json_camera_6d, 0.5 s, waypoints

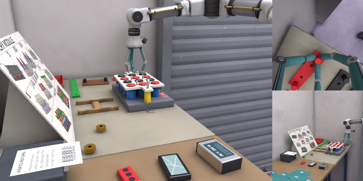R -8 -77 1192, 1 95 32, 31 30 -90, 12, tips 0 -12 199, 11 6 199, -11 6 199. Base. Camera 320, -1 -95 -31
{"arm": {"position": [-0.008, -0.077, 1.192], "rotation": [0.951, -0.105, 0.290, 0.308, 0.298, -0.903], "gripper": 0.012, "thumb": [0.000, -0.012, 0.199], "index": [0.011, 0.006, 0.199], "middle": [-0.011, 0.006, 0.199]}, "base": [0.000, 0.000, 0.000]}

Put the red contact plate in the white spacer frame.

{"arm": {"position": [-0.006, -0.130, 1.165], "rotation": [0.954, -0.098, 0.285, 0.301, 0.303, -0.904], "gripper": 0.028, "thumb": [0.000, 0.012, 0.189], "index": [-0.020, -0.011, 0.183], "middle": [0.022, -0.012, 0.181]}, "base": [0.000, 0.000, 0.000]}
